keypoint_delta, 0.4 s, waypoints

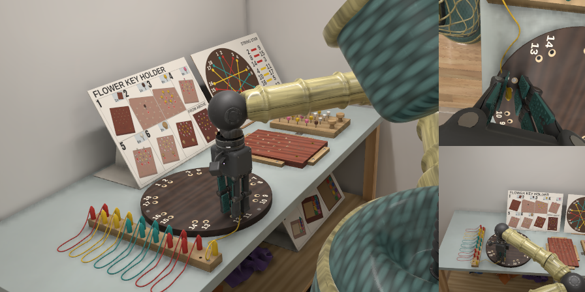R -1 569 999, 1 100 0, -70 1 72, 23. Camera 618, -3 39 92, 100 6 0

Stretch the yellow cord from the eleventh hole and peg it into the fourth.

R487450465
